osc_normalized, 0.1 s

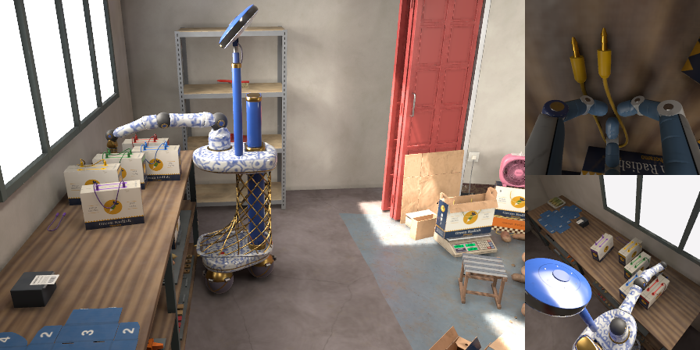R 711 144 2, 6 17 -98, -92 40 2, 16, tips 0 -16 133, 13 8 132, -14 8 133. Base. Camera -55 2855 1039, -5 -93 -36, -100 6 -1

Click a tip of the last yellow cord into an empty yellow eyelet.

[0.000, 0.000, 0.000, 0.000, 0.000, 0.000, 0.89, 0.000, 0.015, 0.000, -0.009, -0.001, 0.006, 0.009, -0.002, 0.001, 0.000, 0.000, 0.000]
